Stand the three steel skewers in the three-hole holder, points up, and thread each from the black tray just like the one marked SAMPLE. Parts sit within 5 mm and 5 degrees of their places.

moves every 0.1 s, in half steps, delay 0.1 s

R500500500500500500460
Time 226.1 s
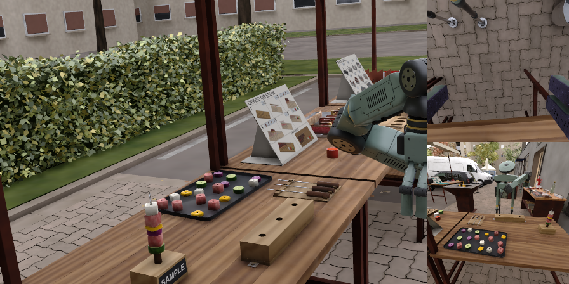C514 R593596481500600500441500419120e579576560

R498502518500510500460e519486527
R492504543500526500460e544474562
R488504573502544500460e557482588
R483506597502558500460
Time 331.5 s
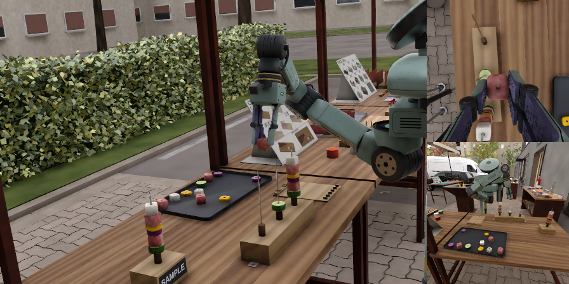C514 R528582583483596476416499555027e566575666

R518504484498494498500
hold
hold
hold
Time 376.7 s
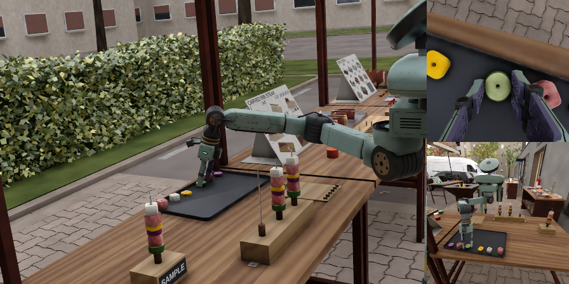C514 R476645696472596508527500596036e581603687

R511420465500498500500
R518420440500496500500
R525432415500492500500
R531448403500492498500
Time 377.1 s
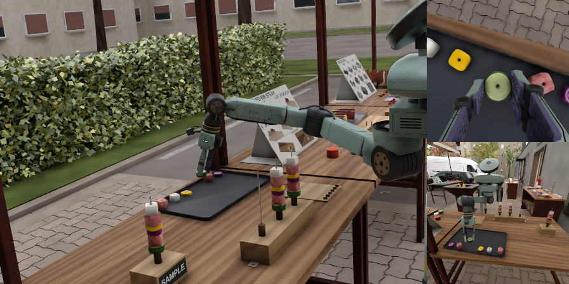C514 R478631689471595508526500597036e582597686

R534456394500490498500
R532460395498490498500
R532458395498490500500
R532458395498492500500
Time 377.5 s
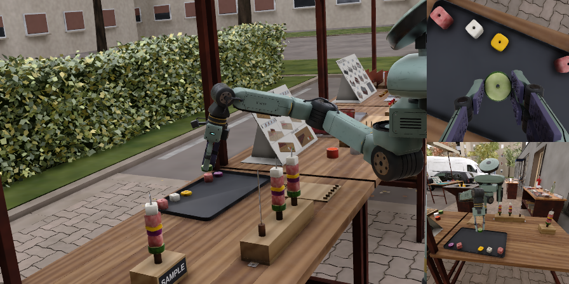C514 R484621669471595506519499598036e585591686

R532456393498492498500
R532458395498492498500e484476484
R532458395498490500500e480476481
R532458395498490500500e479474479
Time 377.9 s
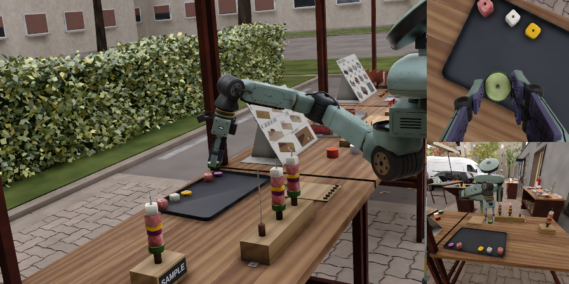C514 R492611645471596504513500599036e583584683

R532456393500490500500
R532458397500492498500
R532458395498492498500
R530456395498492500500
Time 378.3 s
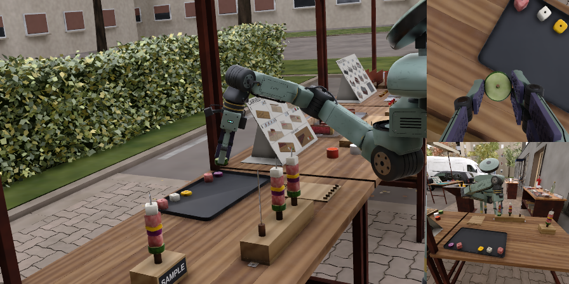C514 R499602623471596502507500600036e578576677

R532456395500490500500
R532458397500490500500
R532458397498490500500
R532456393498492500500e463468443
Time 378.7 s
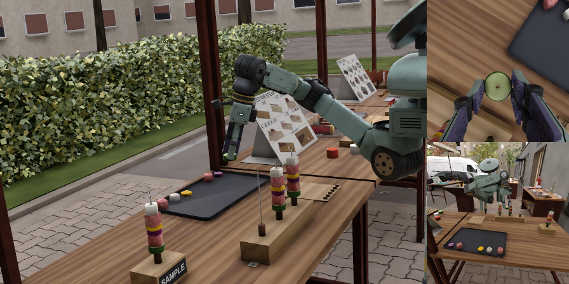C514 R505594601471596500500500600036e572568667

R532456393500492500500e446486436
R532462397500492500500e448488435
R532470393498490500500
R533478391500490500500e459482426
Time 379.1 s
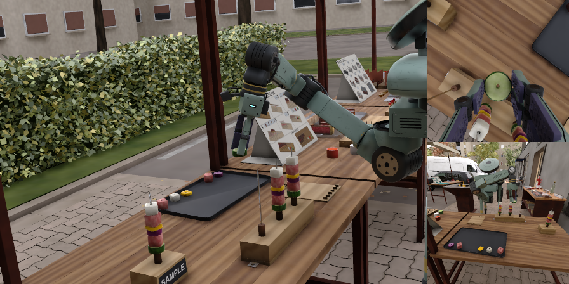C514 R512585580471596499494500600036e563563653

R532490393500492500500e451498425
R529502403498494500500e461498432
R524508425498494500500e477494448
R517506450e488494466
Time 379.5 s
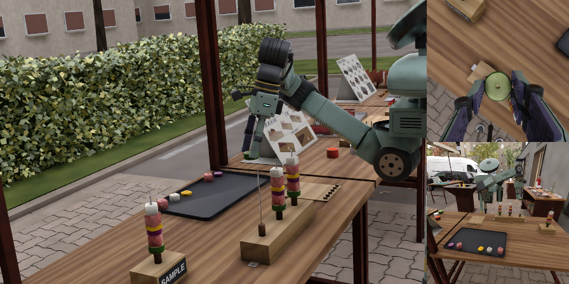C514 R519583558471596497489500599036e555562639

R507504477
R501502492
hold
hold
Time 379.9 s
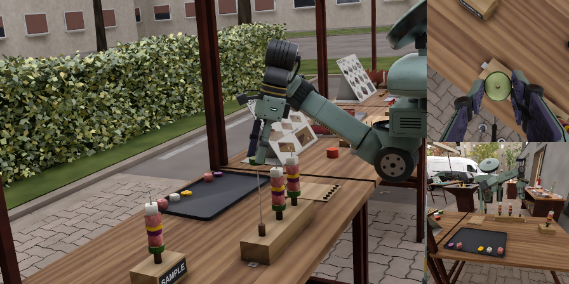C514 R520584554471596496488500599036e555562637

R500510500500500500504
R502520500
R500526502
R500528502
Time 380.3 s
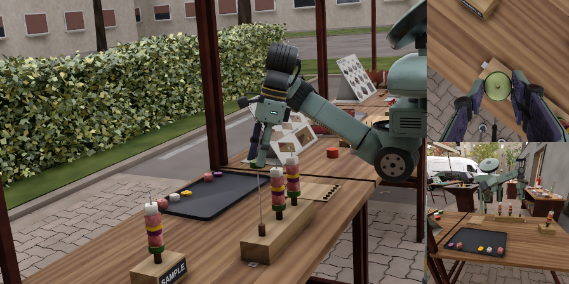C514 R520587554471596496488500599037e554563638

R500544500
R500560500
R500574500
R500580500
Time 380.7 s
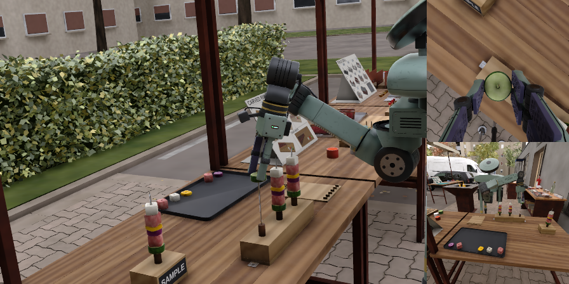C514 R520597554471596496488500599037e553566640

R500582500e486536514
R500584500e484540514
R500580500
R502570500
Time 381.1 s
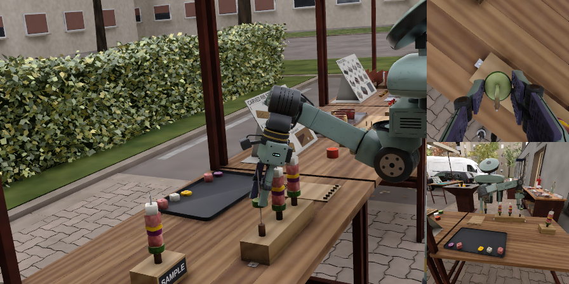C514 R520616554471596496488500599037e550574644

R502554500
R500536500500500500516
R500518500
hold
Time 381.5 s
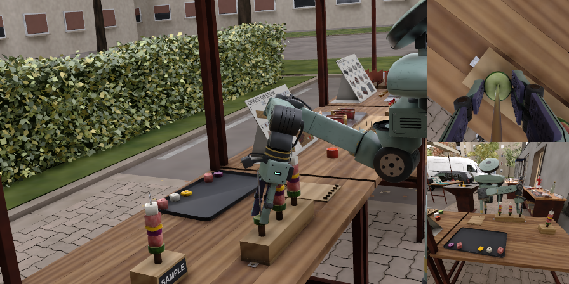C514 R520624554471596496488500599040e549578645

hold
hold
hold
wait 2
R500474500
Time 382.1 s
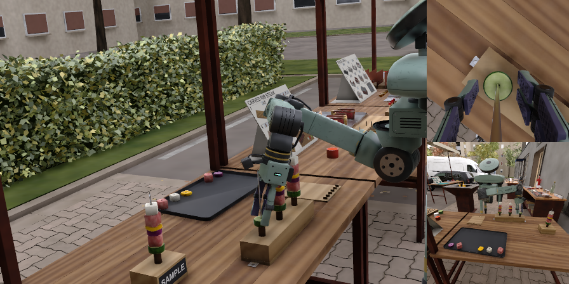C514 R520624554471596496488500599053e549578645

R500446500
R500416500
R500400500e512464483
R500390500e513460480
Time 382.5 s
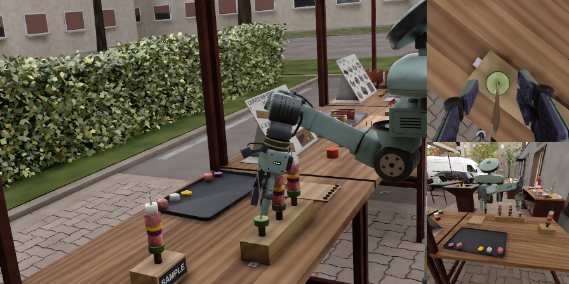C514 R520612554471596496488500599053e551571643

R498392502e515458478
R488396513500498500500e516462484
R478406529500496500492e517472496
R456440555502494500500e514494518
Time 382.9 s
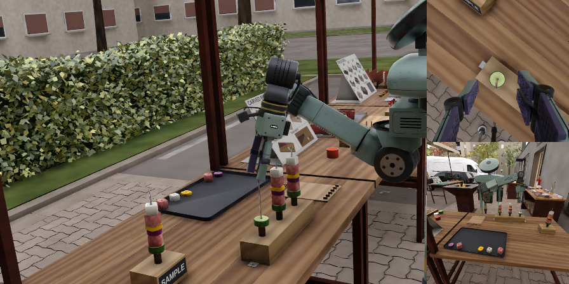C514 R519590555471596496487501599053e554564640

R439472577502492500500e509514538
R430500588500492500500e508530549
R432512588500492502500e506534549
R432522586500490502500
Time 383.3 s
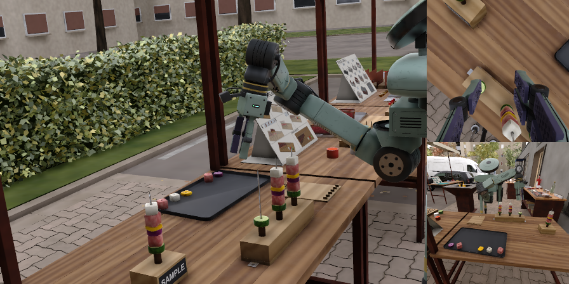C514 R507585571472596494481501598045e556569649

R435528582502490500500
R435540582502490500500
R437546580500490500500
R439550579500490502500
